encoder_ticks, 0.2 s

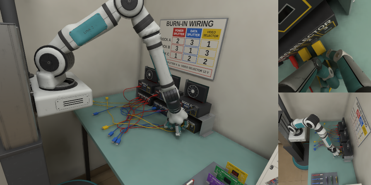R joints 31 46 110 -84 -14 -123, 596 -247 822, 48 0 -88, -88 0 -48, 39, tips 0 28 100, 4 1 144, 16 22 108, -16 22 108, -11 1 147. Torso joints 713. Base. Camera -43 -704 1305, 56 75 -36, 81 -58 6
2398,2573,3298,1088,1887,646,39,0,28,100,4,1,144,16,22,108,-16,22,108,-11,1,147,713,0,0,2048

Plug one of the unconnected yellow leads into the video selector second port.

2392,2574,3284,1049,1888,691,38,0,28,100,5,-3,144,16,22,108,-16,22,108,0,-2,142,713,0,0,2048
